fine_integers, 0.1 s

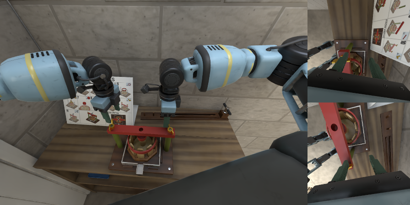R 422 -153 225, -2 1 -100, 95 -31 -2, 62. L 504 59 225, -1 1 -100, 84 -55 -1, 62. Base. Head -16 45. Camera 144 -21 618, 68 -19 -71, -27 -96 0
42240,-15312,22523,-25318,-18323,130,6209,50371,5901,22492,-27500,-14892,73,6205,0,0,0,-2782,7844

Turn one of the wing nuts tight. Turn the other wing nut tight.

42283,-17956,22414,-25433,-18159,133,6177,49762,3274,22488,-27598,-14814,3,6177,12,-11,-2,-2779,7843
